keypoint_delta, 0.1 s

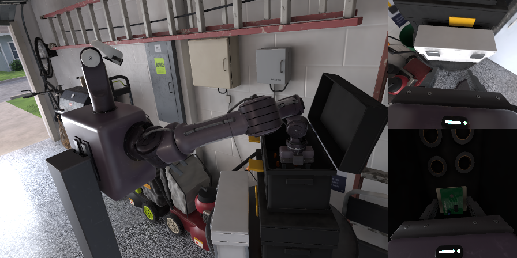R 317 585 818, 0 100 -1, 98 0 -19, 69. L -135 633 1046, 63 77 -14, -22 0 -97, 68. Camera 1749, -5 38 92, 99 12 0

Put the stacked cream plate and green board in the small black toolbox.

R500545500505500499494499501 L500500500500500499500500499
